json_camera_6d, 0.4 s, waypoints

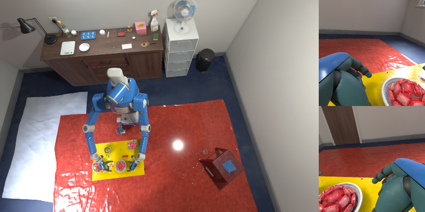R -554 695 1607, 76 23 61, 0 94 -35, 56, tips 15 -2 124, 15 95 125, 6 44 74. L -360 697 1608, -77 23 60, 0 -94 35, 56, tips 15 1 124, 15 -95 125, 6 -44 74. Base. Camera 1821, 0 -35 -94
{"right": {"position": [-0.554, 0.695, 1.607], "rotation": [0.647, -0.266, -0.715, -0.001, 0.937, -0.350], "gripper": 0.056, "thumb": [0.015, -0.002, 0.124], "index": [0.015, 0.095, 0.125], "middle": [0.006, 0.044, 0.074]}, "left": {"position": [-0.360, 0.697, 1.608], "rotation": [-0.643, -0.268, -0.718, -0.001, -0.937, 0.350], "gripper": 0.056, "thumb": [0.015, 0.001, 0.124], "index": [0.015, -0.095, 0.125], "middle": [0.006, -0.044, 0.074]}, "base": [0.000, 0.000, 0.000]}

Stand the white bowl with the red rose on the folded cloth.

{"right": {"position": [-0.518, 0.713, 1.655], "rotation": [0.646, -0.265, -0.716, -0.002, 0.937, -0.349], "gripper": 0.056, "thumb": [0.015, -0.002, 0.124], "index": [0.015, 0.095, 0.125], "middle": [0.006, 0.044, 0.074]}, "left": {"position": [-0.396, 0.715, 1.655], "rotation": [-0.642, -0.267, -0.719, -0.001, -0.937, 0.349], "gripper": 0.056, "thumb": [0.015, 0.001, 0.124], "index": [0.015, -0.095, 0.125], "middle": [0.006, -0.044, 0.075]}, "base": [0.000, 0.000, 0.000]}
